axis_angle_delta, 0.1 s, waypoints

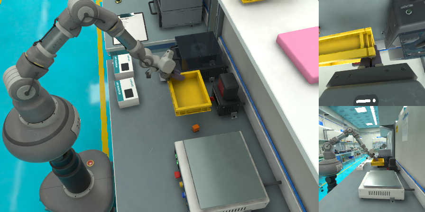R 676 121 151, 73 1 -69, 0 100 1, 9. Camera 465 -820 1141, 6 62 -78, 99 -16 -5

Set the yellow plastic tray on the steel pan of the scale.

position: 1.2 -8.8 0.5; rotation: -0.87 -0.48 0.08 0.3; gripper: 0.0
